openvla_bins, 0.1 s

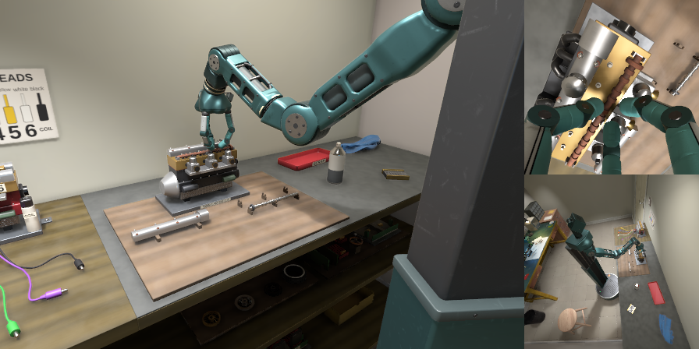R -137 -89 922, -2 93 37, 59 31 -75, 20, tips 0 -18 152, 16 9 153, -15 9 152. Base. Camera 443, 2 -93 -37

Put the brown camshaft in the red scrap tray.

128 131 129 128 128 128 34 128 128 128 128 128 128 128 128 128 128 128 128
